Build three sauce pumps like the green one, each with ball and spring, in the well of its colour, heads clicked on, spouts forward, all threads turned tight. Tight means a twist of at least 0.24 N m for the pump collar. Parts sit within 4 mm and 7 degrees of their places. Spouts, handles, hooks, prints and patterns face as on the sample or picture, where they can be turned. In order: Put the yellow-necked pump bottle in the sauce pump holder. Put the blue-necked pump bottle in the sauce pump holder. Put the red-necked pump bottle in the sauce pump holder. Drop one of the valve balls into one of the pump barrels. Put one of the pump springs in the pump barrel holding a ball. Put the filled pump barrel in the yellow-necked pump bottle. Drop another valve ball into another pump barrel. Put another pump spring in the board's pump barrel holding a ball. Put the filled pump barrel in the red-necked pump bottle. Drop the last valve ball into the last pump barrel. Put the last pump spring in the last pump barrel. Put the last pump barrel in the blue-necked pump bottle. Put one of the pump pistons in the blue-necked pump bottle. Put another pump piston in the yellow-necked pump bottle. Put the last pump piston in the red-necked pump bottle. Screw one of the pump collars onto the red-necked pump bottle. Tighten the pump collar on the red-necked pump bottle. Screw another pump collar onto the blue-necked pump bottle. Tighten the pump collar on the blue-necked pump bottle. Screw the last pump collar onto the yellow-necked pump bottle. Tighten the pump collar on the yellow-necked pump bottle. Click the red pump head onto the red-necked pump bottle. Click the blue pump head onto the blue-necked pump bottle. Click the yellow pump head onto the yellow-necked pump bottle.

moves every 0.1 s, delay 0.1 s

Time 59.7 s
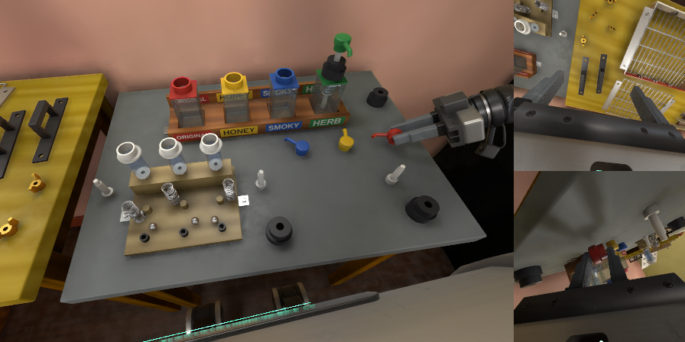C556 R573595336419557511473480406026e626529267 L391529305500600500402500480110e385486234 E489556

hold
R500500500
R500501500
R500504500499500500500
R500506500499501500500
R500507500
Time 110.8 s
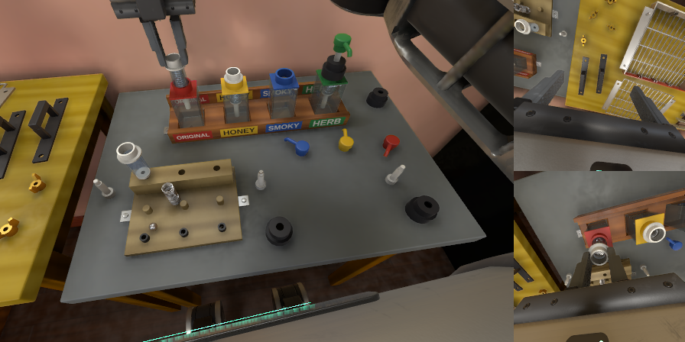C556 R464561349500600500599500515026e525512313 L391529305500600500402500480110e385486234 E489556

R500500500
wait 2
R500507500
R500513500
R500517500
R500517500
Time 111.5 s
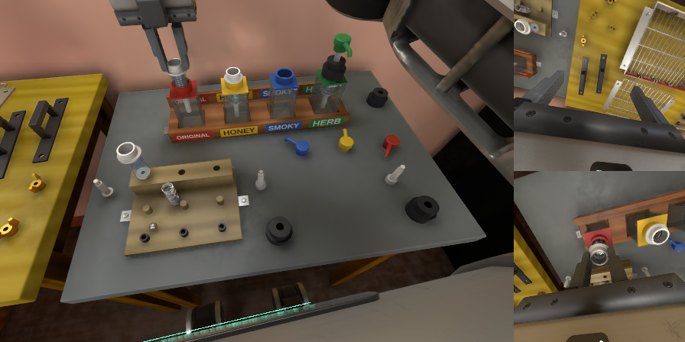C556 R463564350500600500599500515026e526514313 L391529305500600500402500480110e385486234 E489556

R500514500
R500509500
hold
hold
hold
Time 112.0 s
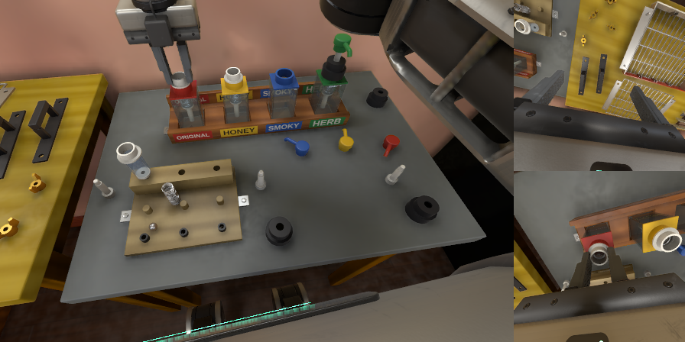C556 R464570350500600500599500515026e526517314 L391529305500600500402500480110e385486234 E489556

R500500500500500500510
R500500500500500500509
hold
hold
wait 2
R500490499
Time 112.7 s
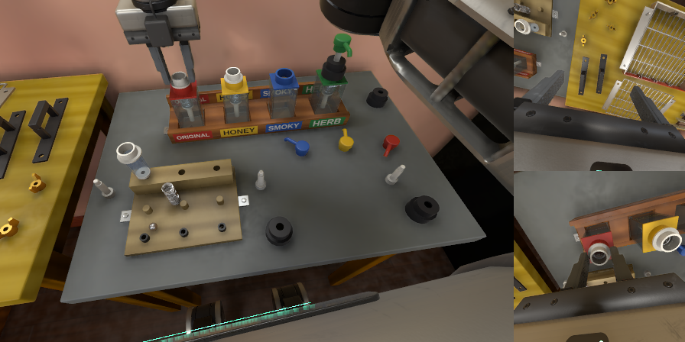C556 R464570350500600500599500515035e526517314 L391529305500600500402500480110e385486234 E489556

R501481496
R503478485500503500500e512483501
R505482473500505500500
R507488461500507500500
R506494452500508500500
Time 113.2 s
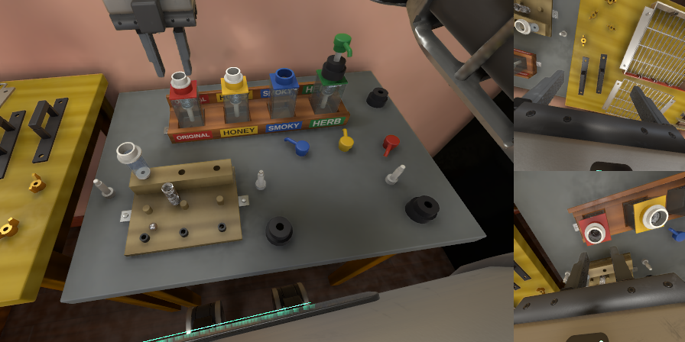C556 R465561339500600500600500508035e534510315 L391529305500600500402500480110e385486234 E489556

R503500449499509500500e516490502
R499505448499509500500
R496510449499509500500
R493513450499509500500
R489516452500509500500
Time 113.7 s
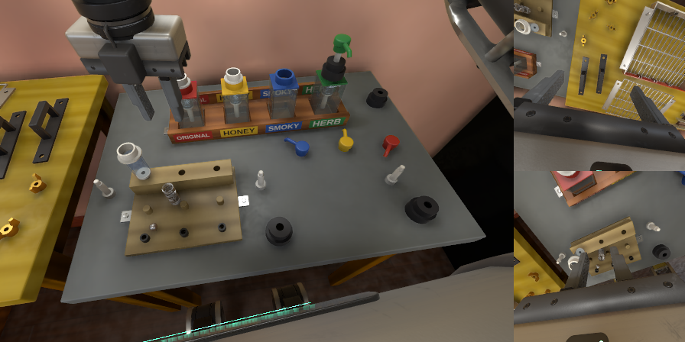C556 R465564312500600500600500492035e537507315 L391529305500600500402500480110e385486234 E489556

R487520454500509500500e480500494
R485526458499508500500
R485530463499507500500
R486536470500506500500
R489539477500504500500
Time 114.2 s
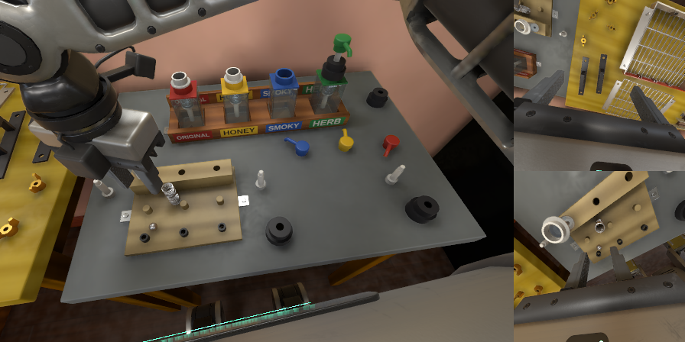C556 R458576292500600500598500479035e527509313 L391529305500600500402500480110e385486234 E489556

R493537486
R496531494500501501500
R499522498
R500513500e499504500
R500505500e498500499
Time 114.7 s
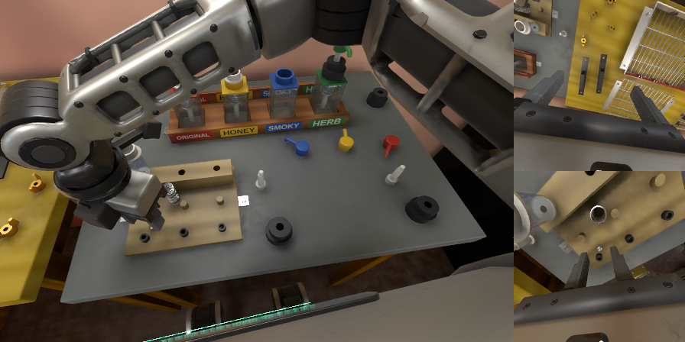C556 R456593286500600500597500476035e520518311 L391529305500600500402500480110e385486234 E489556

Re500499500
R500500500
hold
R500501500500500500487
R500507501
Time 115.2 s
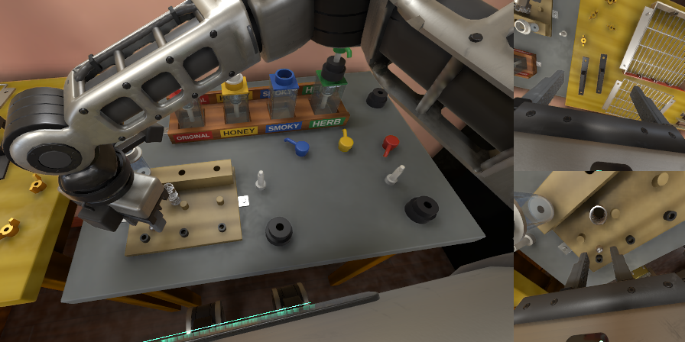C556 R456594287500600500597500476035e520518311 L391529305500600500402500480110e385486234 E489556

R500514501
R500514500
R500510500
R500505500
R500502500
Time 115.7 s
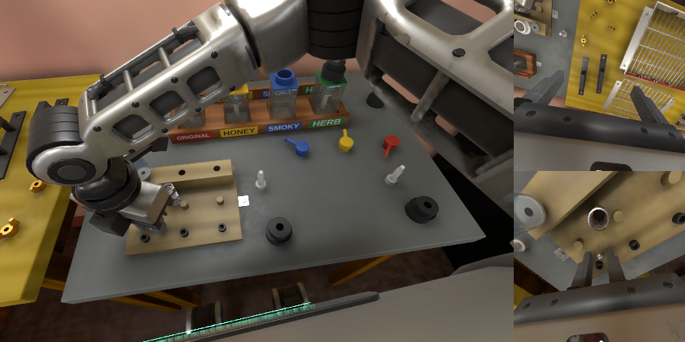C556 R456600287500600500597500476022e519521311 L391529305500600500402500480110e385486234 E489556

hold
hold
R500500500500500499487
hold
hold
R501500500499500500496
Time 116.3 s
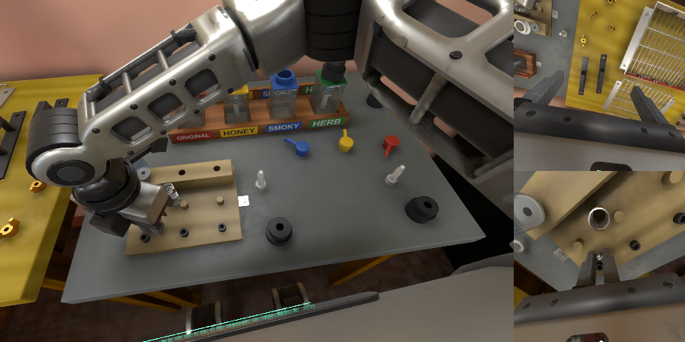C556 R455600287500600500597500476012e519522311 L391529305500600500402500480110e385486234 E489556

hold
R500500500
hold
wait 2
R500489500
R500476501
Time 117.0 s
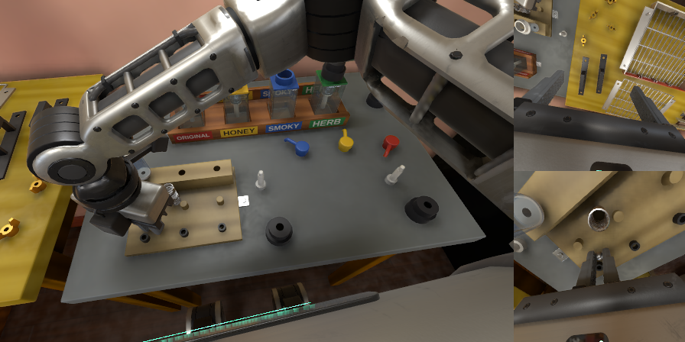C556 R456599287501600499597499476012e520521311 L391529305500600500402500480110e385486234 E489556

R499463503
R498454506500499500500e507474499
R496450513500498500500
R494451520500497500500
R492458528500495500500
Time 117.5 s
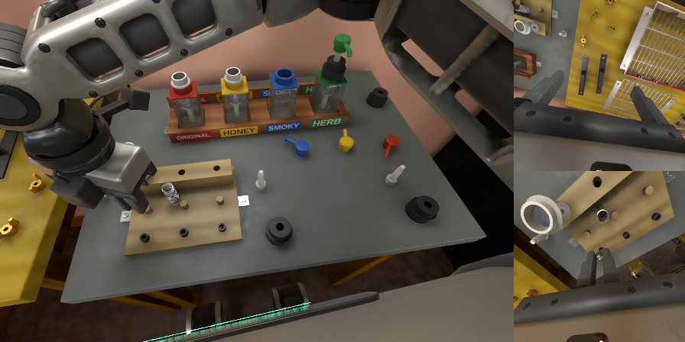C556 R455579290500600500597500477012e522511311 L391529305500600500402500480110e385486234 E489556

R490468535500494500500
R490484536500494500500
R491497531501495500500
R494506520501497500500
R497509509501498500500
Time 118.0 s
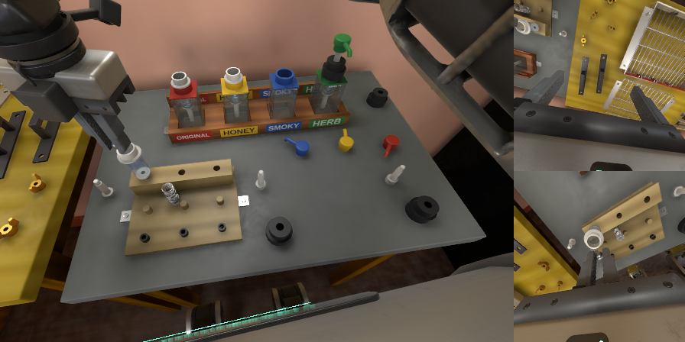C556 R450566306500600499599500487012e522509310 L391529305500600500402500480110e385486234 E489556

R499507503
hold
hold
hold
R500504500
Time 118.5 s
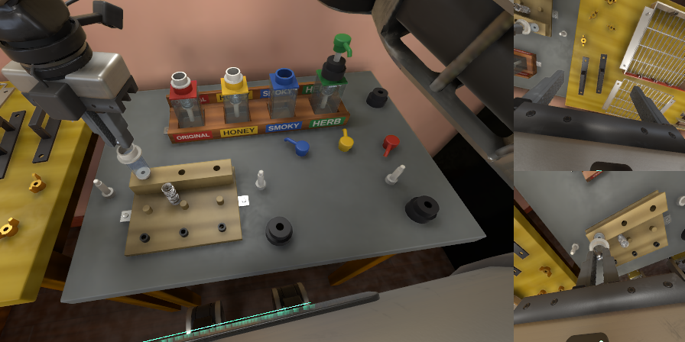C556 R449568309500600500599500489012e521511310 L391529305500600500402500480110e385486234 E489556

R500508500
R500508500
R500506500e500500500
Re499497499
hold
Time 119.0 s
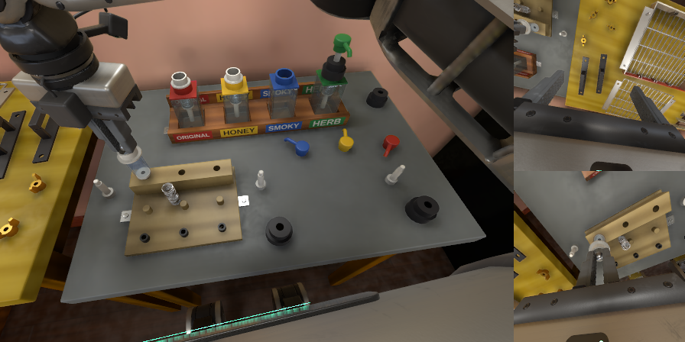C556 R449572309500600500599500488012e521511310 L391529305500600500402500480110e385486234 E489556

hold
hold
R500500500500500500516
hold
hold
hold
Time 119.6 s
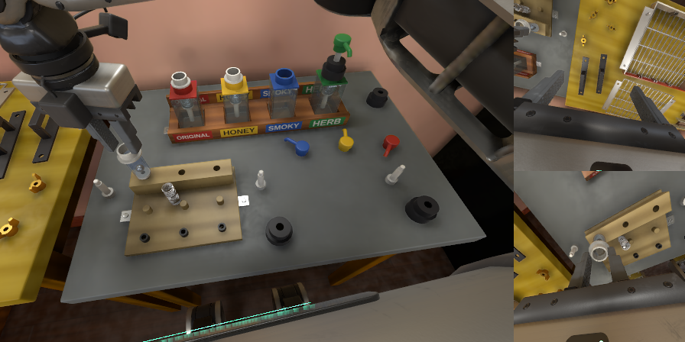C556 R449571309500600500599500489028e521511310 L391529305500600500402500480110e385486234 E489556

hold
hold
hold
R502492499500499500500
R505484497500497500500
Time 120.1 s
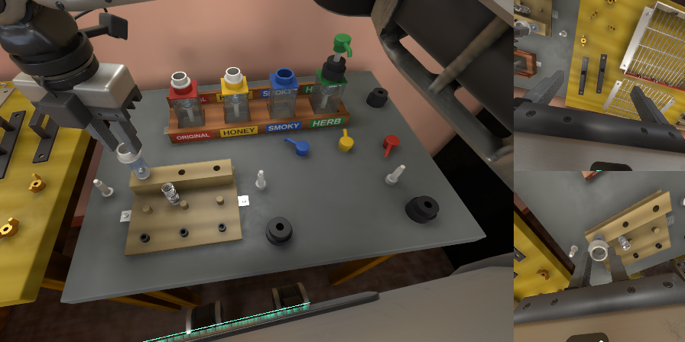C556 R449571309500600500599500489028e521511310 L391529305500600500402500480110e385486234 E489556

R512483492500493500500
R519490488500490500500
R522502485499488500500
R522513485499487500500
R518526488500489500500
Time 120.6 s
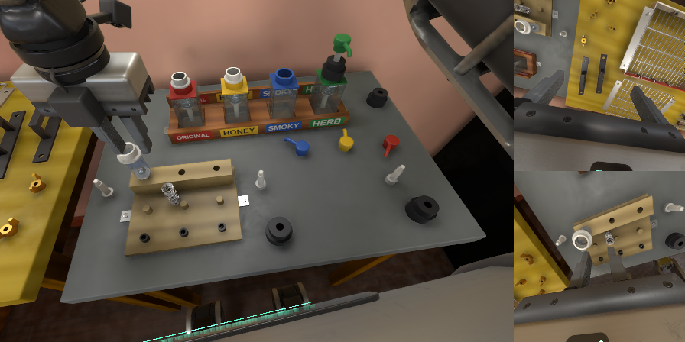C556 R459568302500600500600500507028e530509314 L391529305500600500402500480110e385486234 E489556

R513534492500493500500
R507533495500496500500
R503527498
R501519499e497505500
R500511500e496502499
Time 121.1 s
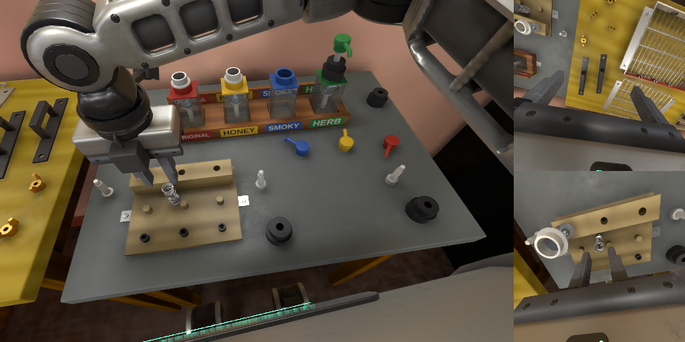C556 R462583300500600500599500515028e532516316 L391529305500600500402500480110e385486234 E489556

R499505500
hold
R500500500
hold
R500501500
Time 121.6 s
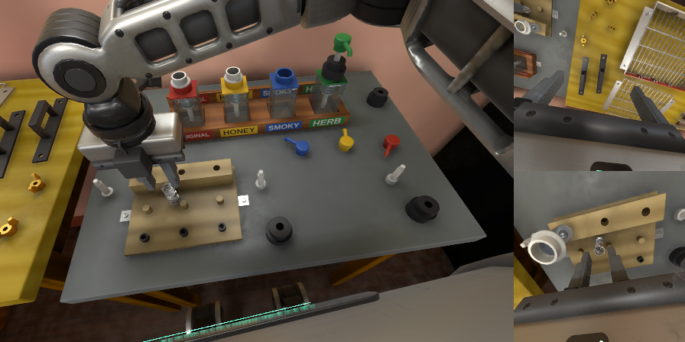C556 R462584300500600500599500515028e531516316 L391529305500600500402500480110e385486234 E489556

R500507501
R500513501
R500513500
R500510500
hold
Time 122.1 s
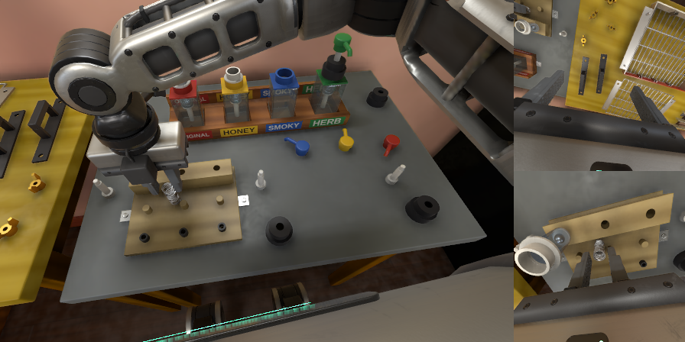C556 R462589300500600500599500514028e531519316 L391529305500600500402500480110e385486234 E489556

hold
R500500500
hold
R500500500500500499486
hold
hold
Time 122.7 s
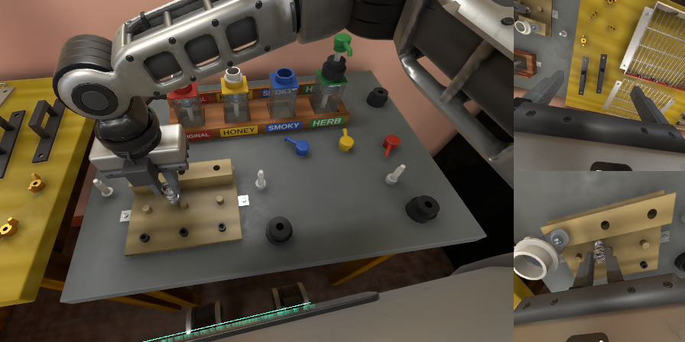C556 R462590300500600500599500515018e531519316 L391529305500600500402500480110e385486234 E489556

hold
R500500500500500500494
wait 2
R500489500
R500477500
R500462500
R500453501
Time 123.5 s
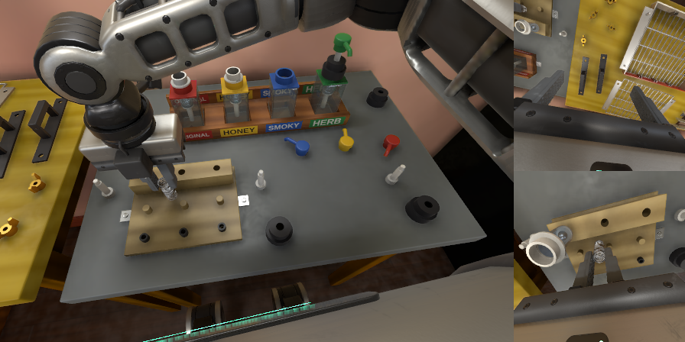C556 R462583300500600500599500515018e531517316 L391529305500600500402500480110e385486234 E489556

R498448502e503473495
R495450504e499474493
R487459508e492483492
R479472513e483490490
R474488516
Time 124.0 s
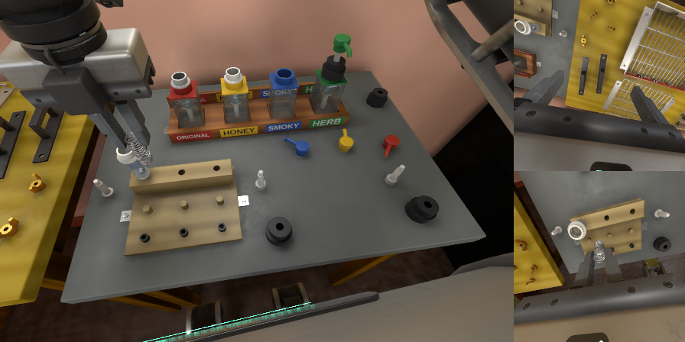C556 R458559303500600500599500515018e531505313 L391529305500600500402500480110e385486234 E489556

R475501516
R483508512
R491508507500500501500
R496505502
hold
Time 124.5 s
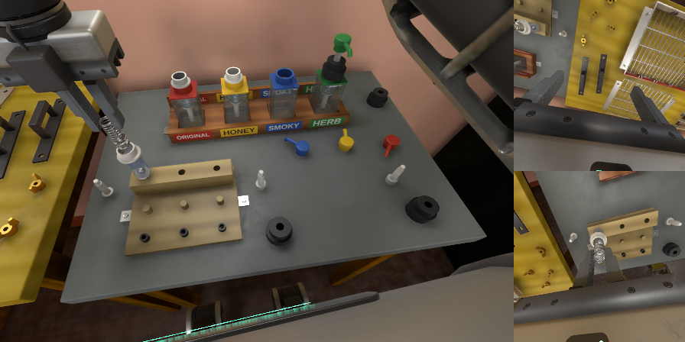C556 R449560309500600499599500515018e521507309 L391529305500600500402500480110e385486234 E489556

hold
hold
R500501500
R500503500
R499506500
R499506500
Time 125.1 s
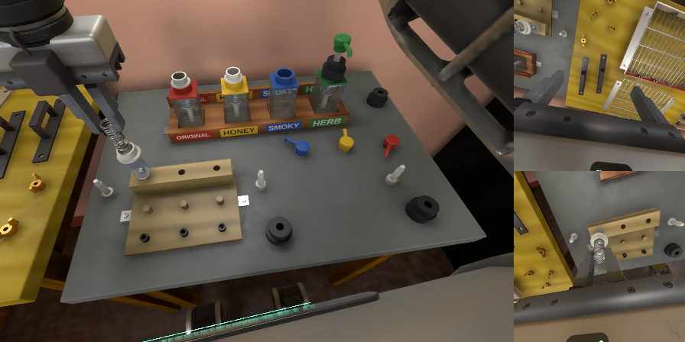C556 R449561309500600500599500515018e521507309 L391529305500600500402500480110e385486234 E489556

R500505500
hold
hold
hold
R500507500
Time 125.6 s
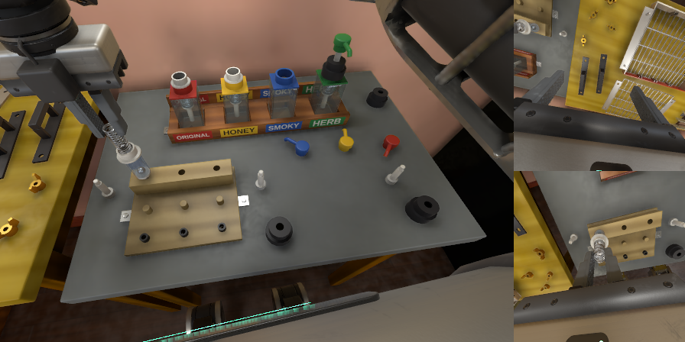C556 R449562309500600500599500515018e521508310 L391529305500600500402500480110e385486234 E489556

R500514500
R500518500
R500517500
R500513500
R500509500
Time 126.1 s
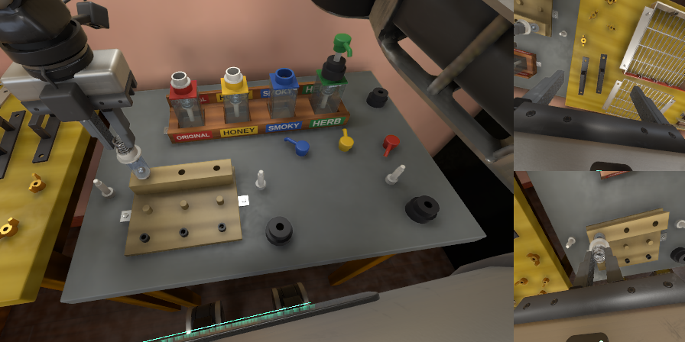C556 R449570309500600500599500515018e521512310 L391529305500600500402500480110e385486234 E489556

hold
hold
hold
R500500500500500500517
hold
hold
